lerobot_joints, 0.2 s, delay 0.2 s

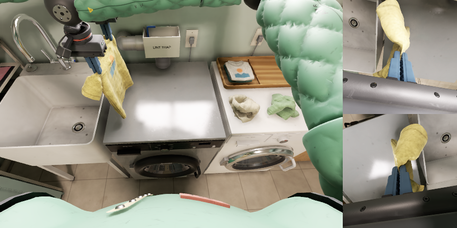R joints 96 3 -94 102 -86 85 -82, 588 270 323, 0 0 -100, -1 100 0, 3. L joints 101 50 -103 103 95 -84 52, 792 271 324, 0 0 -100, 0 -100 0, 3. Torso joints 825. Base. Head 0 56. Camera 138 6 721, 55 0 -83, 0 -100 0
{"right_j1.pos": 95.7, "right_j2.pos": 2.9, "right_j3.pos": -93.9, "right_j4.pos": 101.7, "right_j5.pos": -85.9, "right_j6.pos": 85.2, "right_j7.pos": -81.9, "right_grip.pos": 3, "left_j1.pos": 101.2, "left_j2.pos": 49.9, "left_j3.pos": -103.1, "left_j4.pos": 102.7, "left_j5.pos": 95.4, "left_j6.pos": -83.9, "left_j7.pos": 51.9, "left_grip.pos": 3, "t1.pos": 825.1, "forward.pos": 0.0, "left.pos": 0.0, "turn_left.pos": 0.0, "pan.pos": 0.1, "tilt.pos": 56.0}

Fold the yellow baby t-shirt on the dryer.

{"right_j1.pos": 94.8, "right_j2.pos": 3.7, "right_j3.pos": -94.9, "right_j4.pos": 102.6, "right_j5.pos": -87.0, "right_j6.pos": 84.4, "right_j7.pos": -81.7, "right_grip.pos": 1, "left_j1.pos": 100.5, "left_j2.pos": 49.1, "left_j3.pos": -104.2, "left_j4.pos": 102.7, "left_j5.pos": 94.7, "left_j6.pos": -82.3, "left_j7.pos": 52.8, "left_grip.pos": 1, "t1.pos": 826.5, "forward.pos": 0.1, "left.pos": 0.0, "turn_left.pos": 0.0, "pan.pos": 0.1, "tilt.pos": 56.0}
